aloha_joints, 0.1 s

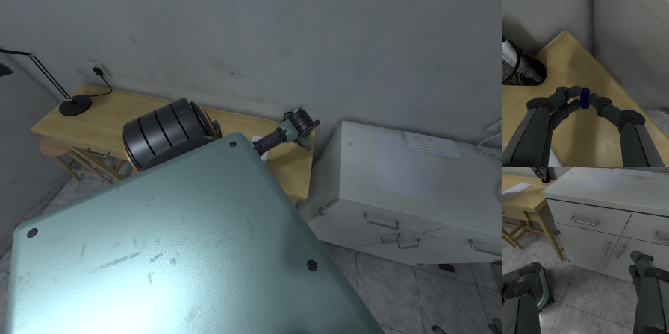R joints -2 46 89 96 -67 13, 497 -328 146, 37 70 -61, 90 -44 3, 126, tips 0 -75 146, 12 74 147, -12 74 147. L joints 6 21 98 11 -79 93, 544 382 85, 42 16 -89, 4 -99 -16, 9, tips 0 13 145, 12 -13 147, -12 -13 147. Torso joints 746. Camera 86 57 741, 25 44 -86, 87 -50 0
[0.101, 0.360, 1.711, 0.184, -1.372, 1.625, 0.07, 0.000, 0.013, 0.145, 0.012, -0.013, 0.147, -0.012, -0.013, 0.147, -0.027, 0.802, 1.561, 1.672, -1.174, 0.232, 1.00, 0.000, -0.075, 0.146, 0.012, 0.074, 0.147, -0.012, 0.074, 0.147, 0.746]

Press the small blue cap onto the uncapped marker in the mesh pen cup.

[0.004, 0.396, 1.789, 0.142, -1.205, 1.679, 0.00, 0.000, 0.005, 0.142, 0.012, -0.007, 0.144, -0.012, -0.007, 0.144, -0.026, 0.801, 1.560, 1.671, -1.174, 0.232, 1.00, 0.000, -0.075, 0.146, 0.012, 0.074, 0.147, -0.012, 0.074, 0.147, 0.746]
